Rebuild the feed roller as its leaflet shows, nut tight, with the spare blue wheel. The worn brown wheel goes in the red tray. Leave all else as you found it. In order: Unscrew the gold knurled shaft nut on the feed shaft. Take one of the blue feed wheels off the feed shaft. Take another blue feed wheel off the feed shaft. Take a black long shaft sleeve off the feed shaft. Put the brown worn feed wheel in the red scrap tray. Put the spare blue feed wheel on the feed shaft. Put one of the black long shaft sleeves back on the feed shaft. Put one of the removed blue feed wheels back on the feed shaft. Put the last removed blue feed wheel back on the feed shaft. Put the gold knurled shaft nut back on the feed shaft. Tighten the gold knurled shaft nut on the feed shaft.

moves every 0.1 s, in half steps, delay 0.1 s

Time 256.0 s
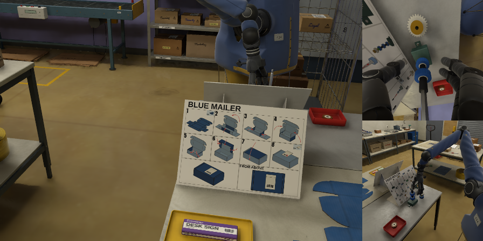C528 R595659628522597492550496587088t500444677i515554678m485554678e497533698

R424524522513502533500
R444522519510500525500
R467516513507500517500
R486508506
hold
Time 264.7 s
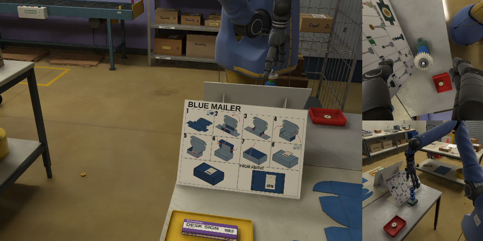C528 R608627621500600500551500586150t500413678i515587679m485583680e524510688

Rt500497499i500502499
R501492503t500504499i500496499m500497499
R501472503t500512500i500488500m500488500
R496450503t500511500i500489500
R474442507t500510500i500489500m500490500
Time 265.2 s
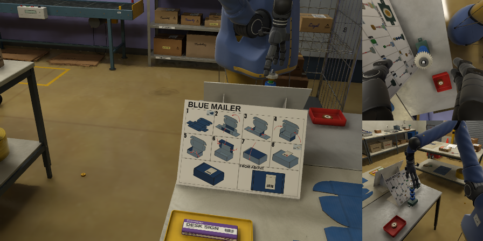C528 R608623621500600500551500586144t500416677i515582678m485582679e524510689

R446450509t500508499i500489499m500490499
R416482512i500489499m500490499e451512549
R398516512t500505500i500489500m500490500
R389532512t500506500i500487500m500488500
R389534512t500508500i500487500m500488500
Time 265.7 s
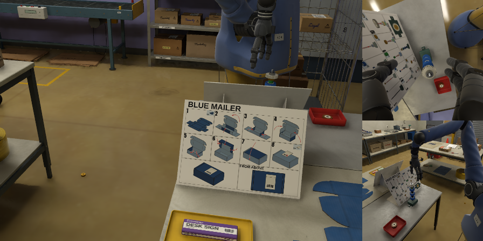C528 R589619623501600500551499586117t500427677i515566678m485567678e515511701

R390534514t500508500i500488500m500488500
R390534514t500509500i500488500m500488500e451528549
R390534514t500509500i500488496m500488499e456524552
R388534513t500509500i500488491m500488494e462520553
R388532513t500509500i500487484m500488488
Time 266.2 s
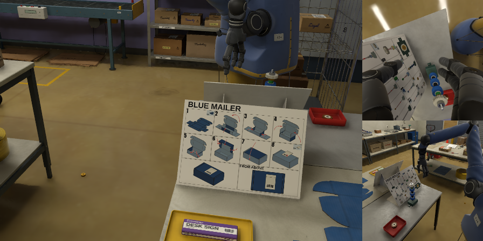C528 R561629626501600501551499586085t500440677i515546676m485549677e499520714

R388532513t500509500i500488486m500487484
R390536514t500510498i500496493m500489488
R391540513t500511491i500497497m500496493
R393544509t500512487i500497499m500497498
R394548507t500512484
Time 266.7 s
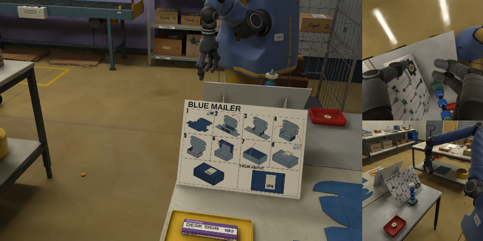C528 R532639629501600501551499586055t500456672i515533661m485532660e492525727

R396554506t500510492i500501499
R402558504t500501502i500499499m500496499
R405566502t500498501m500499500
R409572499t500500497
R414576497t500503495i500499500m500501500
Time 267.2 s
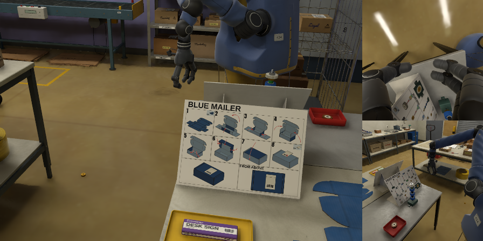C528 R506655630501600501551499586044t500464663i515531660m485530660e487530732

R420580496t500500498
R426586492t500502499i500497499m500498499
R431592490t500502499i500500501m500501500
R437596487m500501500
R442598487i500501501
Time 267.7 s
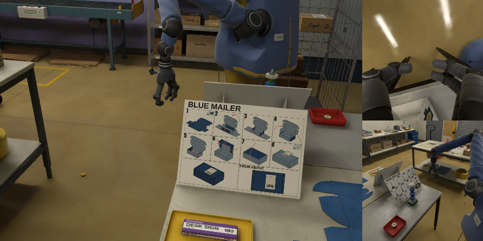C528 R487678628501600501551498586040t500467659i515530660m485530660e482539727

R447600485t500501500
R454602484
R458606481
R461608480e486572448
R462606481
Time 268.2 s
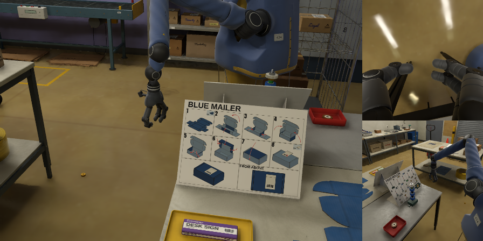C528 R474706624501600501551498586040t500468658i515530660m485531660e479552715

R465606480
R464606482
R462608481
R462608481
R462606481e504586442
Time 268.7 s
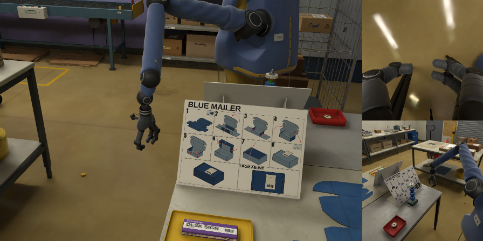C528 R464734618501600502551498586040t500468658i515530660m485531660e478570701

R464604482
R465600480
R471580486
R482554491
R490526497
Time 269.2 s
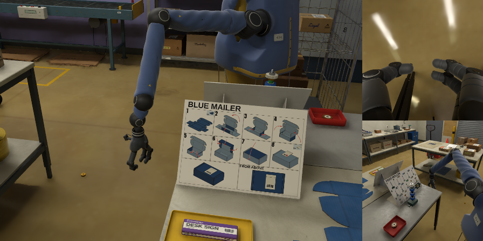C528 R456759614501600501551498586040t500468658i515530660m485531660e480589687

hold
R500496500497500501500
hold
hold
R501498503
B500497493
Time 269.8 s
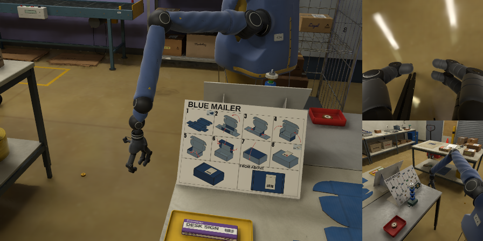C528 R455761613500600500551500586040t500468658i515530660m485531660e481591685

B500492482
B499485469
B498479457
B498475445
B497471436
